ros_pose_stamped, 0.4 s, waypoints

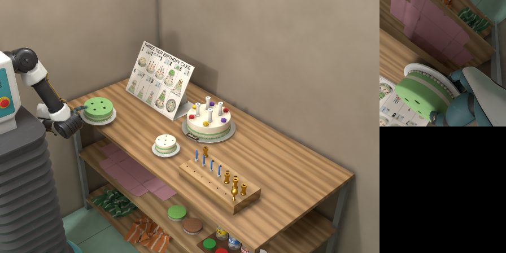R 175 -522 72, -3 -99 11, 0 -11 -99, 49, tips 18 20 124, 21 86 127, 3 82 126, -13 80 122, -28 82 109. Base. Camera -1752 502 1443, 61 -55 -57, -67 -74 0
pose: {position: {x: 0.1750, y: -0.5218, z: 0.0721}, orientation: {x: -0.012, y: -0.666, z: 0.745, w: 0.012}}
gripper: {position: 0.0489}
thumb: {thumb_x: 0.0179, thumb_y: 0.0203, thumb_z: 0.1241}
index: {index_x: 0.0206, index_y: 0.0859, index_z: 0.1269}
middle: {middle_x: 0.0029, middle_y: 0.0824, middle_z: 0.1258}
ring: {ring_x: -0.0127, ring_y: 0.0805, ring_z: 0.1218}
little: {little_x: -0.0279, little_y: 0.0824, little_z: 0.1095}
base: {forward: 0.0000, left: 0.0000, turn_left: 0.000}

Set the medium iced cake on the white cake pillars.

pose: {position: {x: 0.1756, y: -0.5218, z: 0.0831}, orientation: {x: 0.035, y: -0.653, z: 0.754, w: 0.055}}
gripper: {position: 0.0342}
thumb: {thumb_x: 0.0121, thumb_y: 0.0408, thumb_z: 0.1182}
index: {index_x: 0.0209, index_y: 0.0792, index_z: 0.1271}
middle: {middle_x: 0.0043, middle_y: 0.0623, middle_z: 0.1216}
ring: {ring_x: -0.0121, ring_y: 0.0773, ring_z: 0.1212}
little: {little_x: -0.0279, little_y: 0.0831, little_z: 0.1094}
base: {forward: 0.0000, left: 0.0001, turn_left: 0.000}
